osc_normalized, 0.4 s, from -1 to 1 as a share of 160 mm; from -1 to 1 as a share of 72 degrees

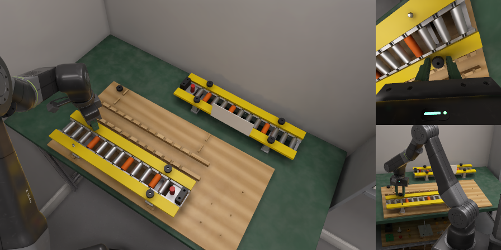R 551 -148 87, 0 0 -100, 95 32 0, 33. Base. Camera -32 -258 905, 51 -21 -84, -28 -96 6

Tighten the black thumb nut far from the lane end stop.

[0.004, -0.001, -0.003, 0.001, 0.000, 0.628, 0.40, 0.000, 0.000, 0.000]
